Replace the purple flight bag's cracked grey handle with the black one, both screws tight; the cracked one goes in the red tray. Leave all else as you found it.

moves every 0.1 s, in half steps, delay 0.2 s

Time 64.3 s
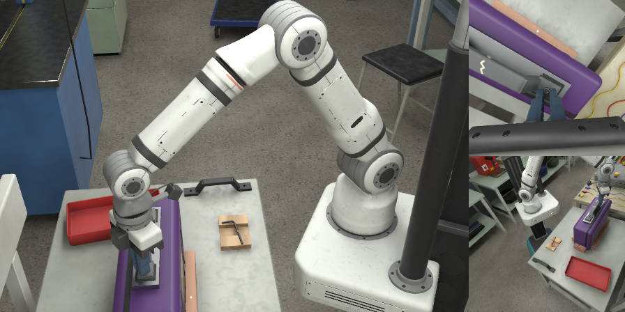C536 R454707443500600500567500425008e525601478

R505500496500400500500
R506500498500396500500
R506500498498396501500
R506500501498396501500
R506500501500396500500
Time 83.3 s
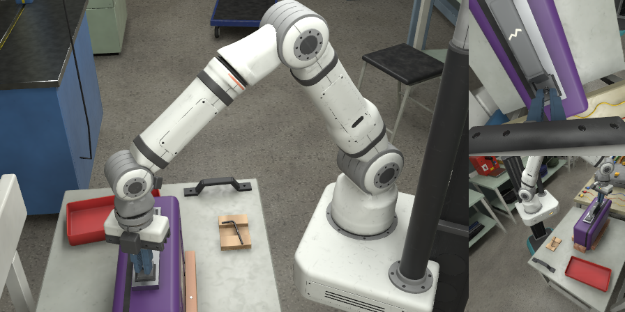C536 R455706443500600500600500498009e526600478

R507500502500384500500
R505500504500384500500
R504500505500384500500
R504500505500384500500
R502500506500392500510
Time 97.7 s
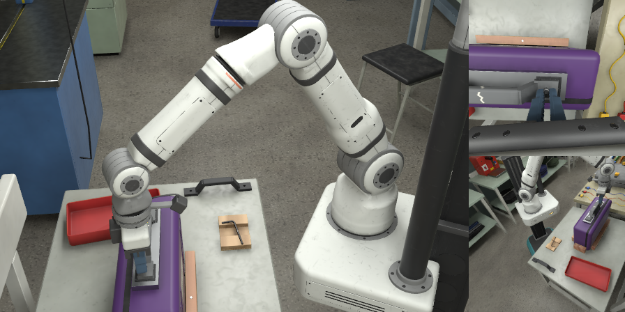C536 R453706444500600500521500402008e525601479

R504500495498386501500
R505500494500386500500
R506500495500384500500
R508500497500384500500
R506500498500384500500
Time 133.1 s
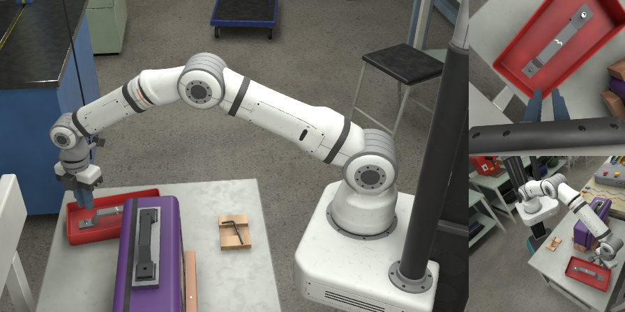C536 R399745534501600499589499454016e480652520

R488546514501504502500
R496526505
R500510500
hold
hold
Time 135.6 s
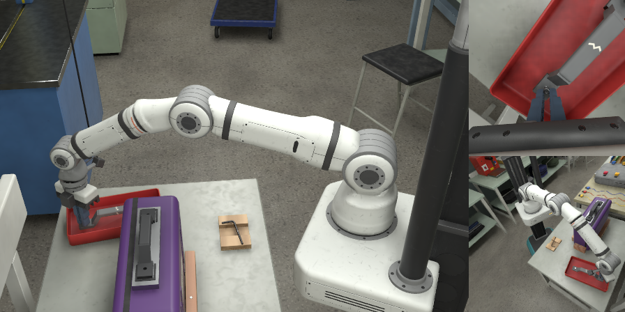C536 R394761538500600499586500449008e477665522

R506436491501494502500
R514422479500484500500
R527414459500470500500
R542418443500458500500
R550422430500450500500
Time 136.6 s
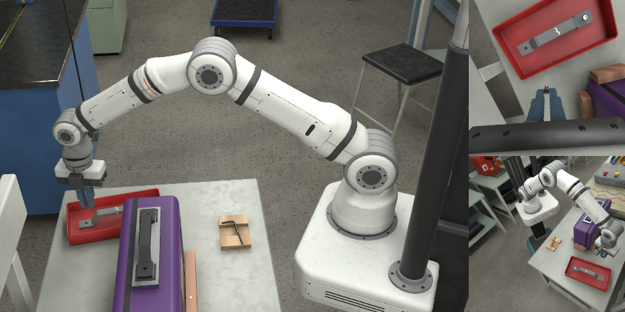C536 R409728517499600499600501500008e493626508

R553430422500444500500
R554430419499444498500
R555434418499444498500
R559442415499444498500
R559452412500444500500
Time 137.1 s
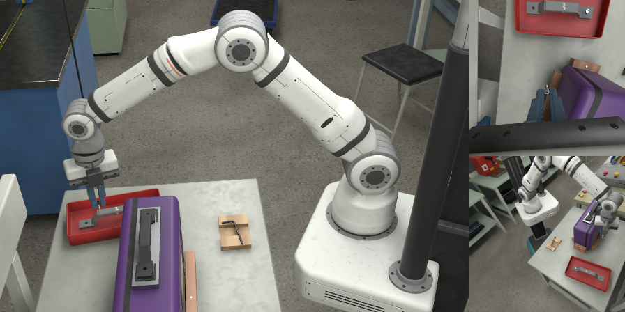C536 R423710496499600500587501549008e508610498

R561458408500444500500
R563460407500442500500
R563462407499442498500
R563464407499444498500
R563468407499444498500
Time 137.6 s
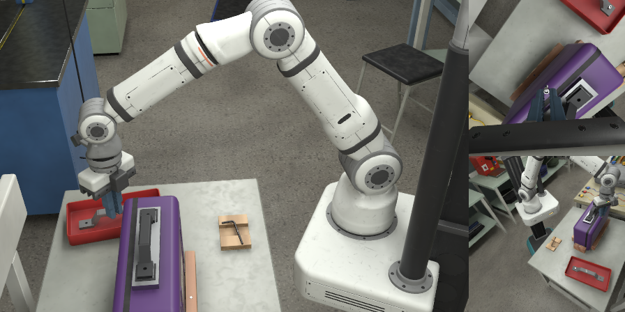C536 R440697470499600500547500588008e522600490

R564480409500444500500
R559498415498448501500
R546522432499458498500
R532538453499470498500
R516538475499484498500
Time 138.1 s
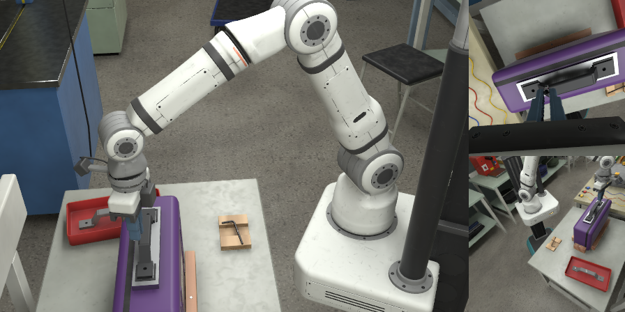C536 R455695448500600500502500600008e531597483

R506526491498494501500
R502512499
R500504500500500500500
hold
hold
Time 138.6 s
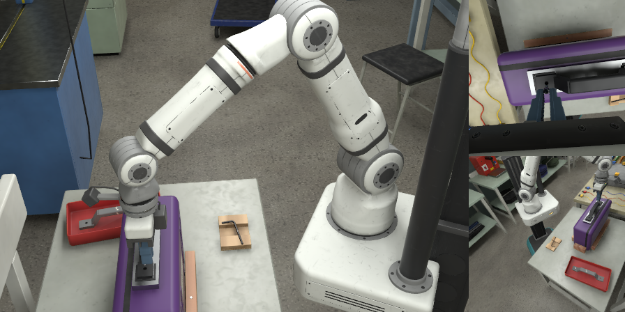C536 R457701445500600499495501600008e530598481

R498506501
R498512501
hold
hold
hold
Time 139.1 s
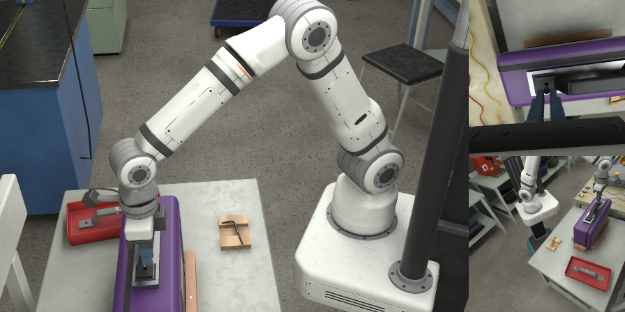C536 R456702445500600500495500600008e529598480

hold
R502502499503500500500
R502506499
R502508499
R500508500
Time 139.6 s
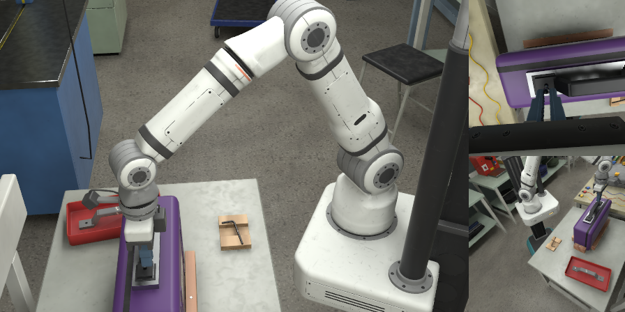C536 R457703445500600501495499600008e529598480

R501508502
R501510502
R500510500
R500510500
R500508500
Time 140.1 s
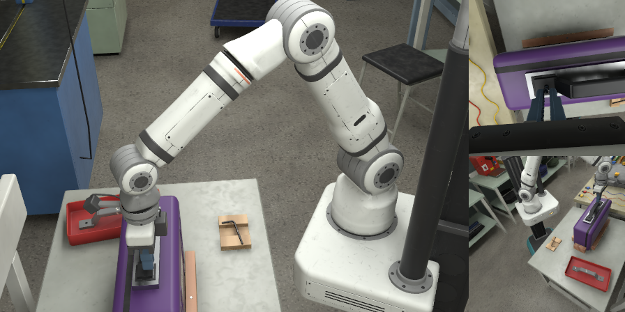C536 R457705445500600501495499600008e528599479

R500500500
hold
hold
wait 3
R500500497500548500500
R499500496498596501500
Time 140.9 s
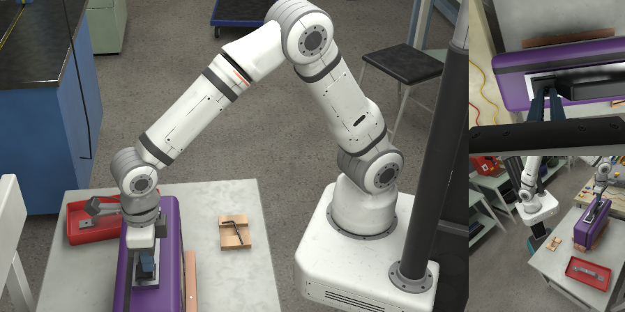C536 R457706445500600501495499600008e528599479

R498502494498620501500
R496502495500622500500
R495502496499624498500
R495502496499624498500
R494502499500622500500
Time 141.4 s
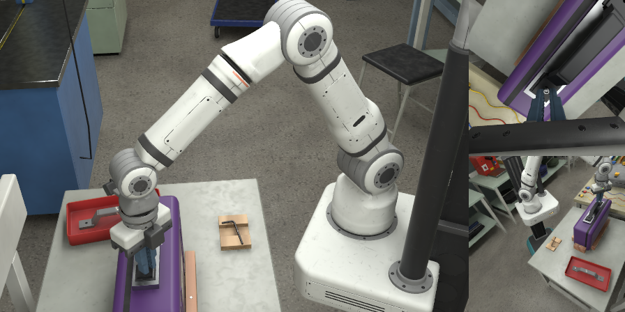C536 R456706443500600499586501551008e527600479

R494502499502622499500
R494502502502622499500
R495502504502624499500
R495502504500624500500
R496502505500622500500
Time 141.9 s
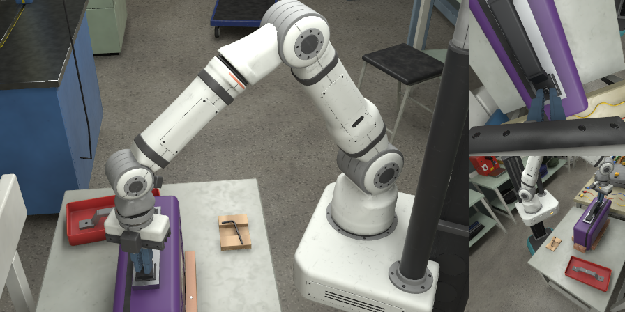C536 R454706443500600500585500448008e526600478

R498502507500622500500
R498502507500616500510
R499502506499576498504
hold
hold
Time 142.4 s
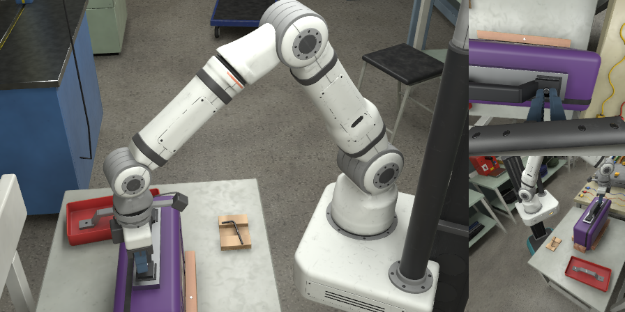C536 R453706444500600500516500401008e525600479

R500502500501492502500
R500500497501452502500
R502498493500406500500
R504500492500382500500
R505500494500378500500
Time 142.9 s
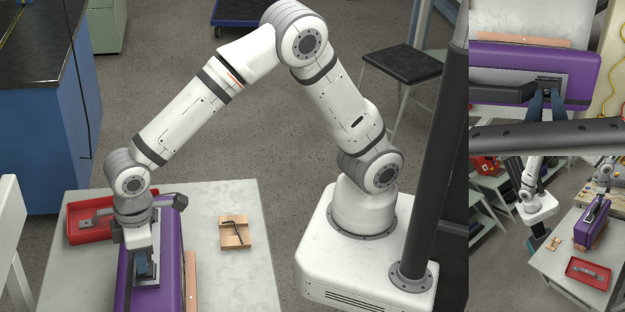C536 R454706444500600500545500411012e525601479

R505500496500378500500
R506498498500378500500
R507500500500378500500
R508500501500378500500
R507500502500378500500
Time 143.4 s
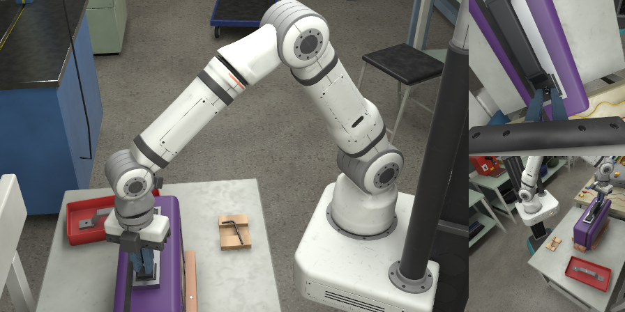C536 R455706443500600500600500498012e526600478

R505498504500378500500
R505498504500378500500
R505500506500378500500
R503500508500378500500
R502500506499386498488
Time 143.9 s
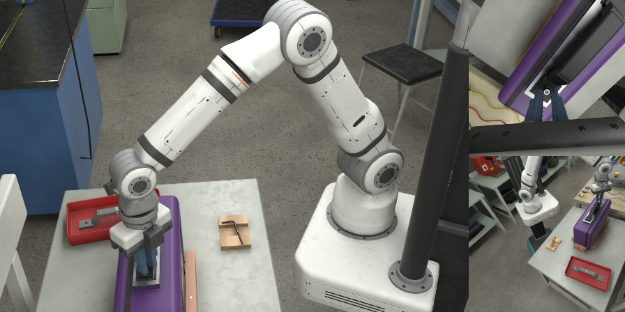C536 R456706444500600500549500587012e527599479

R501498504499426498500
R501500502500470500500
hold
R500500500500508500500
R500500497500548500500
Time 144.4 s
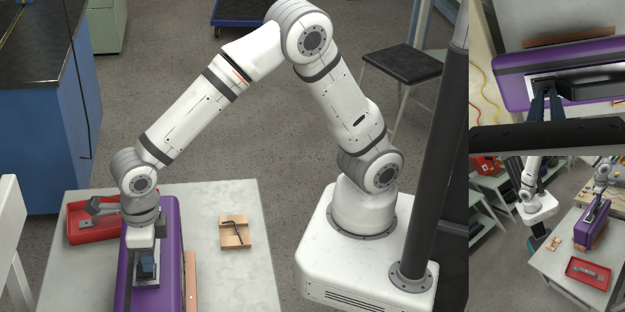C536 R457706445500600500496500600008e528599479

R499500496500592500500
R498500494500616500500
R497500492500622500500
R495500494500622500500
R494500495500622500500
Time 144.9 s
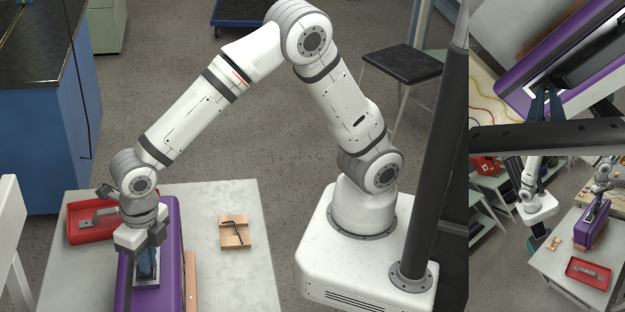C536 R456706444500600500565500576008e527600479

R493500498500622500500
R493500498500624500500
R493500500500624500500
R493500500500622500500
R494500502500622500500
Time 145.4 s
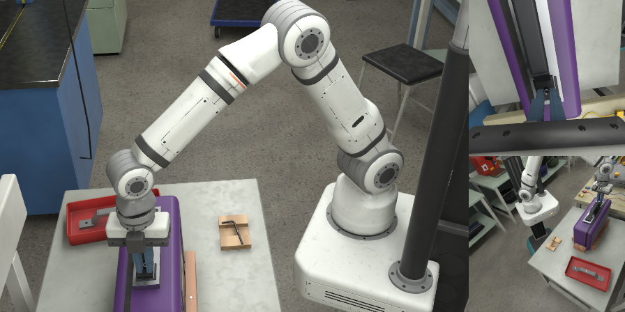C536 R455706443500600500597500477008e526600478

R495500504500622500500
R496500505500622500500
R496500505500614500510
R498500504500574500504
R498500501500530500500
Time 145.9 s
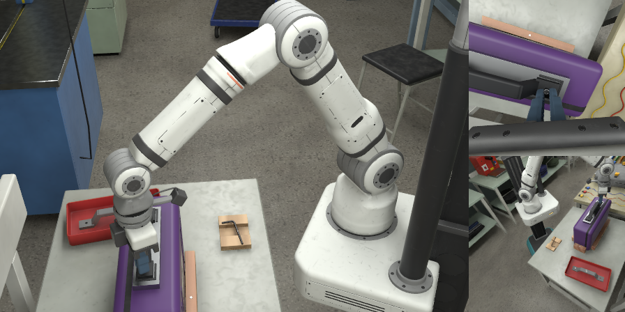C536 R453706444500600500520500402012e525601479

hold
hold
hold
R500498497500452500500
R504498495500404500500
R505500494500378500500
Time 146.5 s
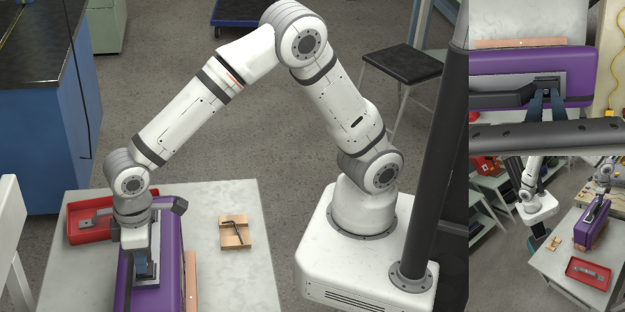C536 R453706444500600500516500401012e525601479

R506500495500378500500
R505500496500378500500
R506500498500378500500
R507500500500378500500
R507500500500378500500
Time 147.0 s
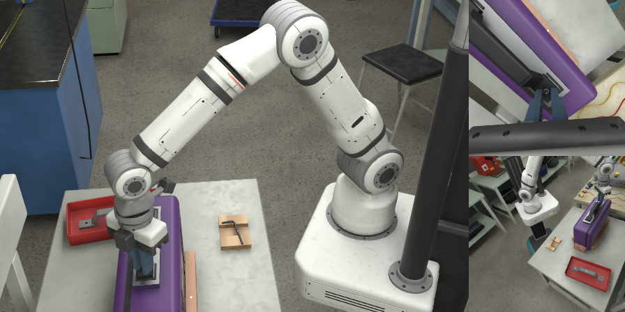C536 R455706443500600500597500476012e526600478

R507500502500378500500
R507500502500378500500
R506498505498378501500
R505498506498376501500
R503498508500378500500
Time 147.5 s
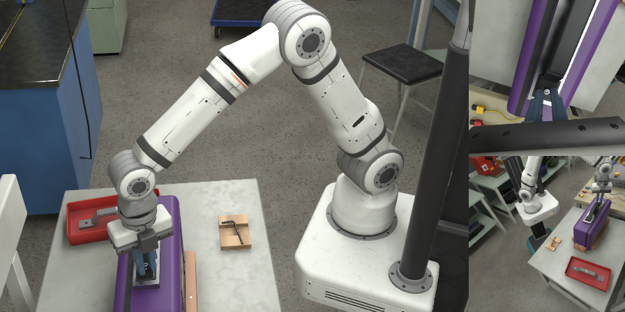C536 R456706443500600500574500567012e527600479

R502500506500386500488
R501500504500426500500
R500500503500470500500
R500500500
R500500500500508500500
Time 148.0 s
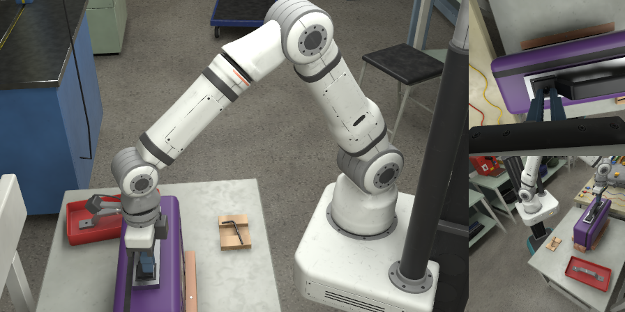C536 R457706445500600500496500600009e528599479

R500500497500548500500
R498500494500592500500
R498500494500618500500
R495500494500622500500
R495500496500622500500
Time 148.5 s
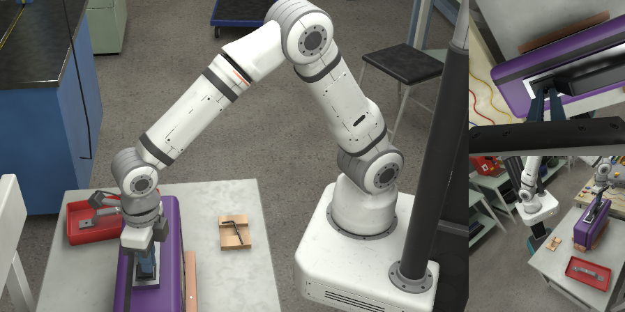C536 R457706444500600500538500593008e527599479

R495500496500622500500
R493500498500622500500
R494500499500622500500
R493500500499622498500
R494500502499622498500
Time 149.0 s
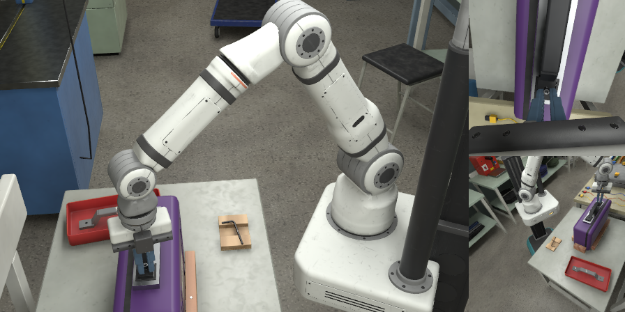C536 R455706443499600500600501499008e526600478

R495500504500622500500
R495500504502622499500
R496500505502622499500
R498500507500616500510
R498500504500574500504
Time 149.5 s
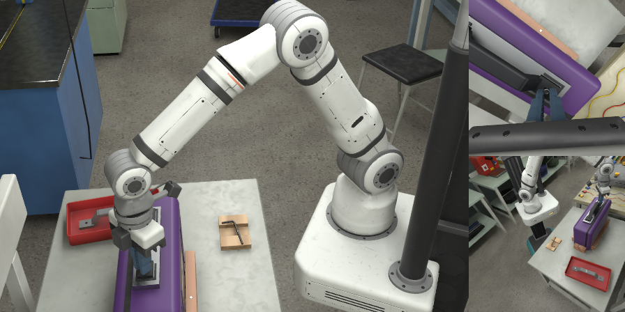C536 R454706444500600500555500417008e525601479

R501500502500530500500
hold
R500500503
hold
R499500498500492500500
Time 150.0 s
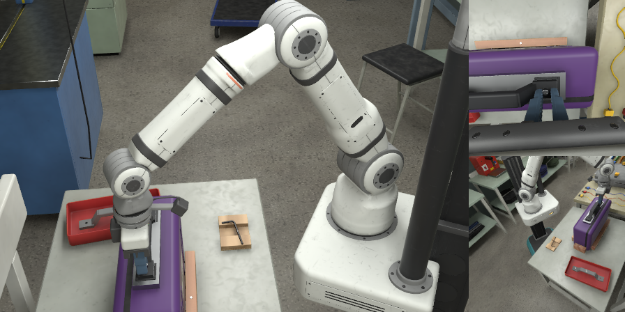C536 R453706445500600500514500401012e525601479

R500498497500452500500
R504498495500406500500
R505500494500382500500
R506500495500378500500
R505500496500378500500
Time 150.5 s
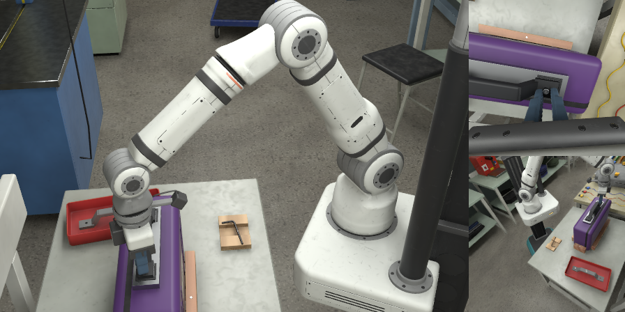C536 R454706444500600500554500416012e525601478

R506500498500378500500
R507500500500378500500
R507498500500378500500
R507498502500378500500
R505500504500378500500
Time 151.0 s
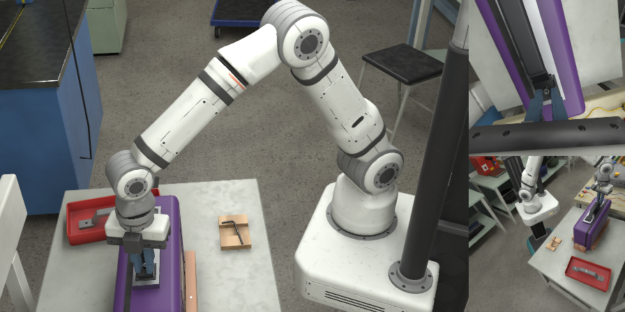C536 R455706443500600500600500509012e526600478

R506500505498378501500
R505500506497378500500
R503498508500378500500
R502500506500386500487
R502500503500426500500
